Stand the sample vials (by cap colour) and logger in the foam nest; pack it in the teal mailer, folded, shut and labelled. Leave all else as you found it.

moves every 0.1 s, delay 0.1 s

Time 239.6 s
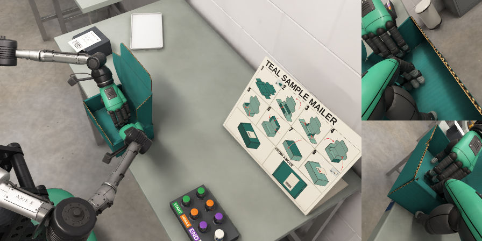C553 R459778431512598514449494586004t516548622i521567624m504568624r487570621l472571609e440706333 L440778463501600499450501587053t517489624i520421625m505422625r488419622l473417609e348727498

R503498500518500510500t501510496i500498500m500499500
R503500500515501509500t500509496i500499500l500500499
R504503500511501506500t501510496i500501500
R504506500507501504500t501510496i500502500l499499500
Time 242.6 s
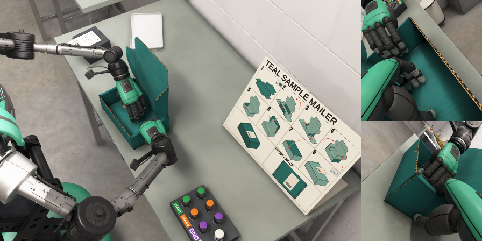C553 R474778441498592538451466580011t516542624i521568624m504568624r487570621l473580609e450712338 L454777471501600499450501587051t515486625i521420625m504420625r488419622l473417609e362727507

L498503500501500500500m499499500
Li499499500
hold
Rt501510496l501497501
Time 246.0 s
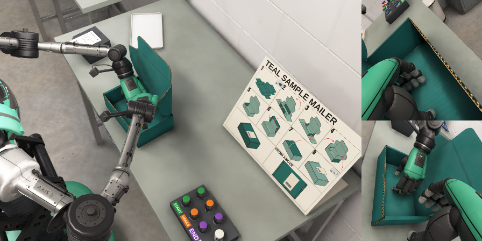C553 R472745437508599510490491599052t515513625i521581625m504580625r487581621l473588609e454690328 L457777472501600499451501587051t515486624i521420625m504420625r488419622l473417609e365728508

R504501501500501501500 Lt498504500
R512499499502505506500
R520497497504509512500
R525496496505510514500
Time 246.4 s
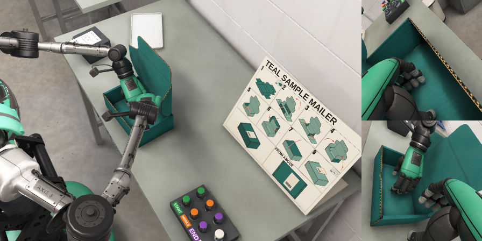C553 R474744436503599512495489599052t515513625i521581625m504580625r487581621l473586609e454690328 L457777472501600499451501587052t515486624i521419625m504420625r488419622l473417609e365728508

R526495496505511514500
R525496496504511515500 L498515504
R525496496505511515500
R525496497505511515500
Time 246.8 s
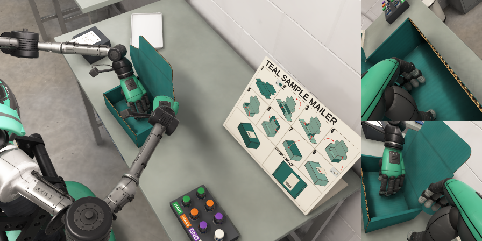C553 R483742434484597520514482597052t515513625i521581625m504580625r487581621l473586609e454691327 L457777472501600499451502587052t515486624i521420625m504420625r488419622l473417609e364728508

R525496497505511515500 Lt498504501i499500500m501499501
R525496496505511514500l500498500e501500502
R525496496505511514500l500497500 Lt498505501
R524496496505511514500
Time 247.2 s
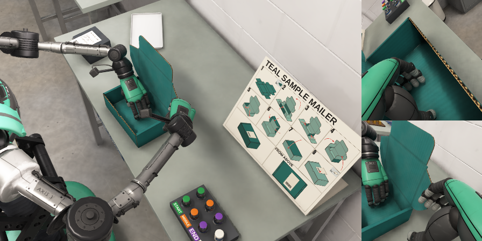C553 R493740432469590532534479592052t515513625i521581625m504580625r487580621l473584609e454692328 L457777472501600499450501587051t515486625i521420625m504420625r488419622l473417609e365728508

R523497497505511515500 Lt497505500i501500500
R526498501505511514500 Li501500500
R528500507506511514500
R530502516507512513500
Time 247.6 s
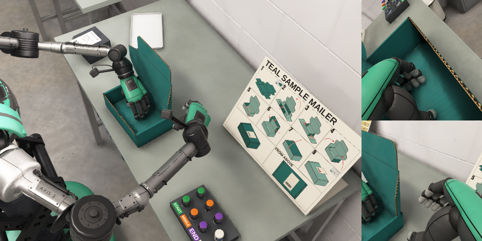C553 R502737432457579545552481583052t515513625i521581625m504580625r487580621l473583609e455694330 L457777472501600500450501587052t516487625i521420625m505420625r488419622l473417609e365727508

R532504523508512512500 Lm499498501
R533504528509512511500 Li500500501
R531505530509512510500e508513533 Lt496505500
R520507529507510508500
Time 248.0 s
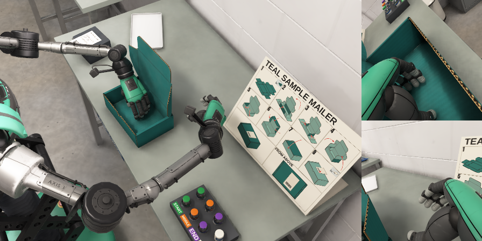C553 R515738441453563562569482570052t515513625i521581625m504580625r487580621l473583609e458700341 L457777472501600500450501587052t516487625i521420625m504420625r488419622l473417609e365727508

R505509527505507505500 Li500499500
R489511525 Lm499498501
R479511522
R477508512500498500500
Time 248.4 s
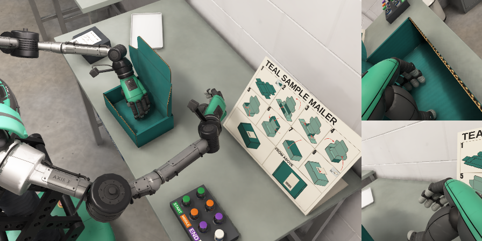C553 R515741452455556569575482564052t515513625i521581625m504580625r487580621l473583609e459704349 L457777472501600499450501587052t515486624i521420625m504420625r488419622l473417609e364727508

R479505500500495500500
R481502492499493500500
R481502489499492500500
R480502492500492501500 Lt496506500
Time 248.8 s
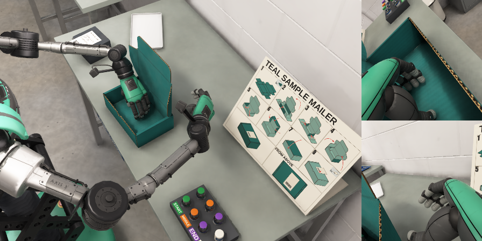C553 R505743451450557565570483569052t515513625i521581625m504580625r487580621l473583609e457706344 L457777472501600499450501587052t515486624i521420625m504420625r488419622l473417609e364727508

R479503497501493503500
R478505501501495505500 Lm500497501
R478505505501496508500
R480506510501497511500 Lt495506499
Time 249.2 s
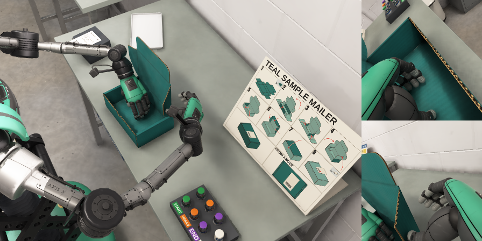C553 R495743450442553561565485575052t515513625i521581625m504580625r487580621l473583609e455706340 L457777472501600499450501587052t515487624i521420625m504420625r488419622l473417609e364727508

R483505513501498513500 Li501499501
R490504510500499509500
R498502505500499504500
R501501502 Lt498503500
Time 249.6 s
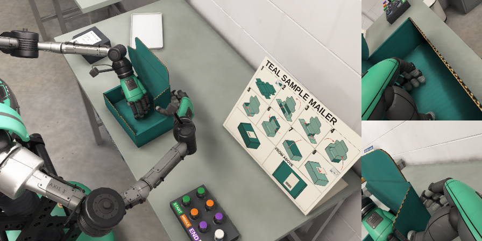C553 R488744453434544560565493576052t514513625i521581625m504580625r487580621l473583609e455709342 L457777473502600498450502587055t513489624i521420626m504419625r488419622l473417609e364728508

Rt501500499 Lt498502500m499498501
Lt498502501
Lt499501501
hold
Ri501499500
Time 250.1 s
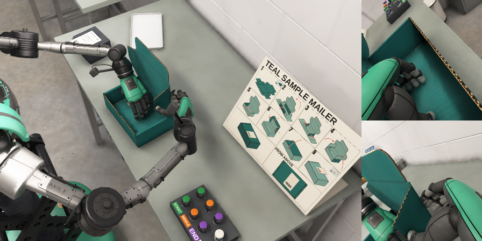C553 R488744453433544560564493576052t515513624i521581625m504580625r487580621l473583609e455709342 L457777473502600499450502587054t513488624i521419626m504419625r488419622l473417609e364728508

R501501502t501500501 Lt500501501
hold
Rt501501501i500499500
Lt500501500
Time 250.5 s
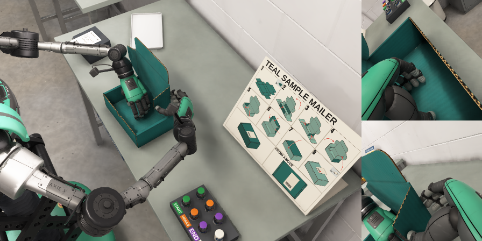C553 R488744453433544560564493576052t515513624i522581625m504580625r487580621l473583609e455709342 L457777473501600499450501587054t514488625i521419626m504419626r488419622l473417609e364727508

R501502503501503502500t500506500m500495500r500495500l500494500e495507497 Lt501500500i499500500
R499502506503508505500t500511500m500489500r500489500l500489500 Lm499499500
R497503508504512508500t500512500m500488500r500488500l500488500e489514491 Li499501499
R498502509505514508500t500512500m500501500r500489500l500490500e488514491 Lt501499500
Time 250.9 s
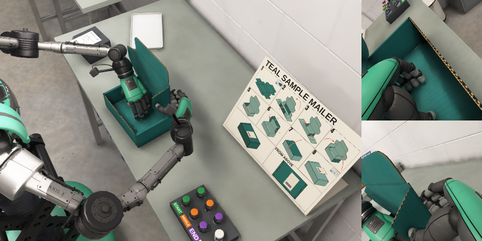C553 R488744455436539566570494571042t515520625i521580625m504573625r487573621l473574609e453711341 L457777473501600499450501587054t514488625i521419626m504419625r488419622l473417609e364727508

R497502510504514508500t501505499i499496500m500500499r500501500l500501500e488514492 Lm500500501
R497502510504514508500t502521493i499485498m500493498r500497499l500503500 Lt502498500
R497502510503513506500t502514496i500489499m500492499l500501500
R498501509502510504500t501507498r500498500l500497500 Lt502497500i500501501
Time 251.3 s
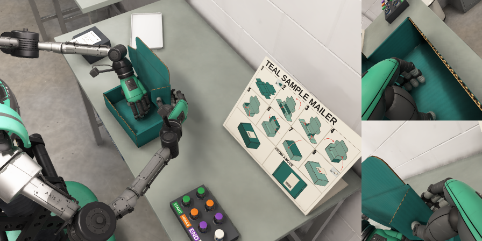C553 R487744459448528580583498555021t515533622i521570624m504569624r487569621l473572609e448717338 L457777473501600500451501587055t514489624i521419625m504419625r488419622l473417609e365728508

R498501507501507503500t500502500i500497500m500494499r501497500l500495500
R498501507500504501500t501503500i500497500 Lt503496500
R499501506500502500500t501505499i500496499m500494499l500497500 Lm500500501
Rt502507498i500496499m500495499l500497500
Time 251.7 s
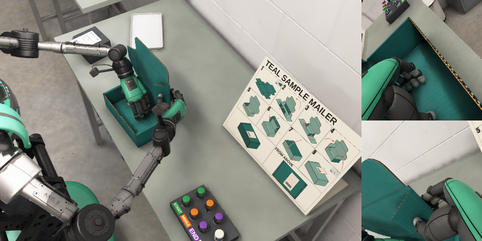C553 R486744461455526585588500547013t515537622i521566624m504565624r488566621l473567609e447717336 L457777473502600499451502587054t514489624i521419625m504419625r488419622l473417609e364728508

Rt502507498i500496499m501494499r500499500 Lt503495500
Rt501508498i500496499r500498500 Li499502500
Rt501508498i500496500m500494499 Lm500501501
R501501501499498500500t501505499i500498500m500496499r500499500 Lt503495500
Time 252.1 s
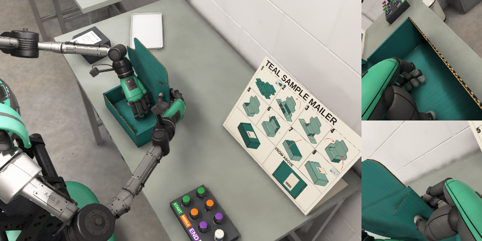C553 R486744461455526586588499547007t515540621i521562623m504562624r488564621l473565609e447718337 L457777473502600499451502587054t514488624i521419625m504419625r488419622l473417609e364728508

R502501496498492499500t501500500i500501500m500500499r500501500
R505500491497486498500t500497500i500503500m500502500r500502500l500501500 Lt504494501
R508500490495484497500t500497500i500503500m500502500r500503500l500502500
R511499490493485495500t500498500i500502500m500502500r500503500l500503500 Lm500502501
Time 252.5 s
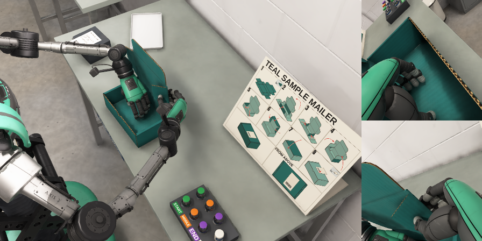C553 R486744459444529578581499559012t515537622i521564624m504565625r488566621l473565609e448717338 L457777473502600499451502587054t514488624i521419625m504418625r488419622l473417609e364728508

R513499490493487492500t500499500i500502500r500503500l500504500 Lt504494500i499503500
R514498490494489490500t500491501i500508501m500507500r500507500l500510500
R516495490496491487500t500480502i500515501m500513500r500512500l500514500 Lm499503501
R516489488496494485500t500481502m500512500l500512500 Lt504493500
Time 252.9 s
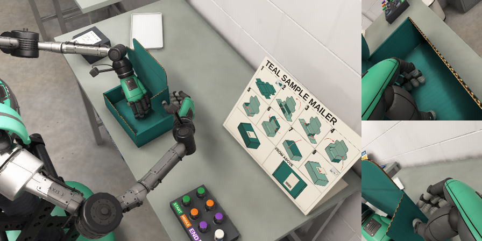C553 R490744453436543563569496573025t515531623i521571625m504570625r488572621l473574610e453713341 L457777473502600500451501587054t515488625i520420625m504419625r488419622l473417609e365728508

R514477483494500485500i500506500m500507500r500506500 Li500502500m499503500
R510465480493505486500t500495500
R508461480493507486500t500497500e498465468 Lt504492499
R506463485493507486500e498466474
